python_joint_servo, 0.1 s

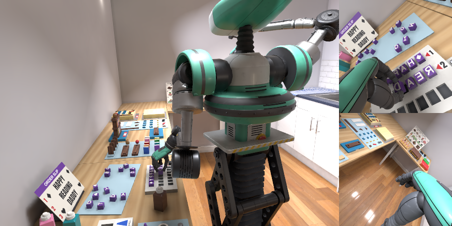R joints -3 125 28 121 105 -62 47, 413 -241 526, 0 0 -100, 100 0 0, 96, tips 15 -12 123, 21 106 124, 4 106 125, -13 107 122, -28 104 102. L joints -25 13 -13 121 -31 -95 91, 268 284 54, 0 0 -100, -24 -97 0, 10, tips 15 -29 124, 15 -63 125, 7 -45 63, -10 -43 56, -22 -42 51. Torso joints 455. Base. Camera -696 509 606, 93 -28 -25, -30 -95 -5
right.servo_j([-0.057, 2.174, 0.486, 2.117, 1.829, -1.091, 0.829])
right.gripper.move(0.096)
right.move_thumb(0.015, -0.012, 0.123)
right.move_index(0.021, 0.106, 0.124)
right.move_middle(0.004, 0.106, 0.125)
right.move_ring(-0.013, 0.107, 0.122)
right.move_little(-0.028, 0.104, 0.102)
left.servo_j([-0.444, 0.229, -0.219, 2.116, -0.544, -1.655, 1.582])
left.gripper.move(0.010)
left.move_thumb(0.015, -0.029, 0.124)
left.move_index(0.015, -0.063, 0.125)
left.move_middle(0.007, -0.045, 0.063)
left.move_ring(-0.010, -0.043, 0.056)
left.move_little(-0.022, -0.042, 0.051)
torso.move(0.455)
base.move(0.000, 0.000, 0.000)

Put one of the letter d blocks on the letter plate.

left.servo_j([-0.444, 0.227, -0.214, 2.111, -0.539, -1.649, 1.585])
left.gripper.move(0.000)
left.move_thumb(0.016, -0.039, 0.121)
left.move_index(0.017, -0.052, 0.122)
left.move_ring(-0.010, -0.044, 0.055)
left.move_little(-0.021, -0.042, 0.051)
